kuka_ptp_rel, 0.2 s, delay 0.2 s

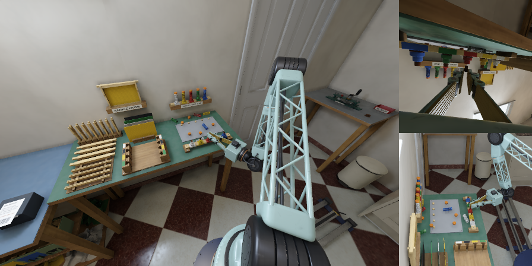R joints 41 66 140 112 100 -24, 676 -151 83, 91 42 0, -42 91 0, 11. Torso joints 161. Camera 59 179 710, 70 -28 -66, -37 -93 0

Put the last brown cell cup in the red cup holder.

PTP_REL {A1 -0.02, A2 0.57, A3 -0.37, A4 0.00, A5 0.06, A6 -0.16}
GRIP(0.0)
